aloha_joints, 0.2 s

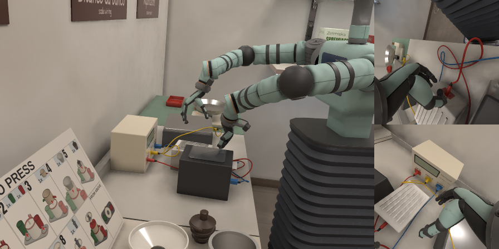R joints 76 42 -73 82 91 -77 99, 557 -88 172, -28 30 -91, 92 -19 -34, 72, tips 13 -4 104, 18 81 105, 4 80 106. L joints 82 36 -96 90 100 -46 -41, 469 25 95, 41 14 -90, 41 86 32, 11, tips 15 -23 91, 14 -56 91, 5 -37 62. Torso joints 305. Base. Camera 709 1201 574, -9 -95 -31, -99 6 8
[1.436, 0.622, -1.679, 1.574, 1.739, -0.802, -0.722, 0.13, 0.015, -0.023, 0.091, 0.014, -0.056, 0.091, 0.005, -0.037, 0.062, 1.320, 0.730, -1.279, 1.440, 1.592, -1.350, 1.731, 0.90, 0.013, -0.004, 0.104, 0.018, 0.081, 0.105, 0.004, 0.080, 0.106, 0.305, 0.000, 0.000, 0.000]

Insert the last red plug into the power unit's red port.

[1.516, 0.673, -1.658, 1.647, 1.815, -0.859, -0.686, 0.13, 0.014, -0.023, 0.090, 0.014, -0.056, 0.091, 0.005, -0.037, 0.062, 1.295, 0.894, -1.257, 1.634, 1.626, -1.366, 1.700, 0.91, 0.013, -0.004, 0.104, 0.018, 0.082, 0.105, 0.004, 0.082, 0.105, 0.305, 0.000, 0.000, 0.000]
